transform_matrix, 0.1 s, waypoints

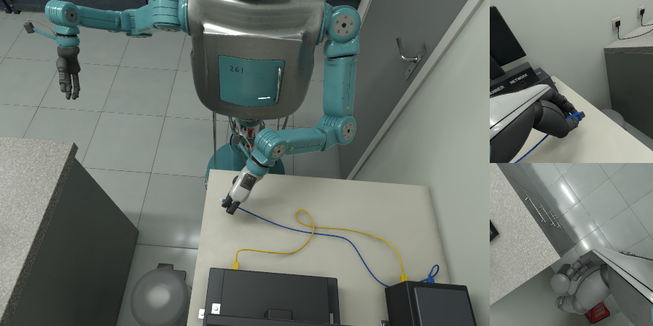R 220 -560 180, 92 12 -37, -34 -20 -92, 45, tips 15 17 124, 21 77 125, 4 76 126. L 477 -31 60, -3 -36 -93, -98 21 -5, 5, tips 17 -49 120, 21 -68 127, 4 -69 126. Base. Camera 846 25 936, -49 -2 -87, -8 100 3
right matrix: 0.185 -0.340 0.922 0.220 -0.971 -0.205 0.119 -0.560 0.148 -0.918 -0.369 0.180; gripper: 0.045; thumb: 0.015 0.017 0.124; index: 0.021 0.077 0.125; middle: 0.004 0.076 0.126
left matrix: -0.210 -0.977 -0.026 0.477 -0.911 0.205 -0.358 -0.031 0.355 -0.051 -0.933 0.060; gripper: 0.005; thumb: 0.017 -0.049 0.120; index: 0.021 -0.068 0.127; middle: 0.004 -0.069 0.126
base: 0.000 0.000 0.000

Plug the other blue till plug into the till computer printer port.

right matrix: 0.190 -0.340 0.921 0.221 -0.971 -0.207 0.124 -0.561 0.148 -0.917 -0.369 0.180; middle: 0.004 0.077 0.126
left matrix: -0.093 -0.995 -0.047 0.482 -0.906 0.104 -0.411 -0.019 0.413 0.005 -0.911 0.079; gripper: 0.000; thumb: 0.020 -0.064 0.112; index: 0.021 -0.058 0.125; middle: 0.006 -0.058 0.122
